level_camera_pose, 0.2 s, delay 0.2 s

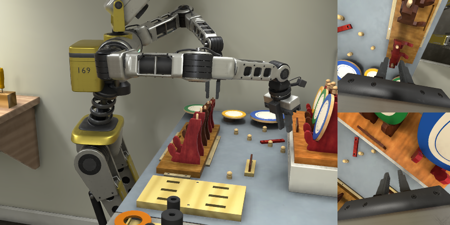R 392 488 1341, 25 95 19, 58 1 -81, 23. L 180 472 1671, 0 100 0, -97 0 25, 28. Base. Camera 640, 0 31 95, 100 0 0
R598622585525595519558501419023 L545618668500600500403500525028 B500500500

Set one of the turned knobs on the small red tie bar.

L556617667500600500403500525034
